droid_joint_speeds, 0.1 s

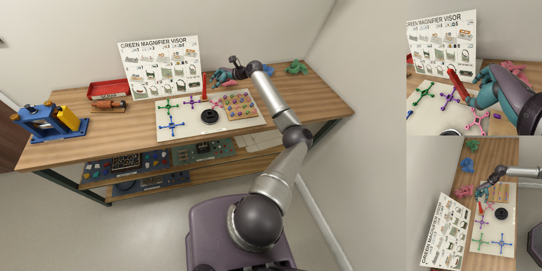R joints 45 98 110 62 -75 57 20, 741 -5 121, -4 71 -71, 100 6 0, 25, tips 15 18 124, 15 72 125, 6 44 74, -10 40 66, -22 39 59. Torso joints 673. Base. Camera 15 143 688, 57 -8 -82, -13 -99 0

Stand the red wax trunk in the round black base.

[0.00, 0.00, 0.01, 0.00, 0.00, 0.01, 0.00, 0.91, 0.011, 0.110, -0.010, 0.020, -0.091, -0.021, 0.000, -0.001, -0.030, 0.000, 0.010, -0.020, 0.006, 0.010, -0.027, -0.099, 0.000, 0.000, 0.00]
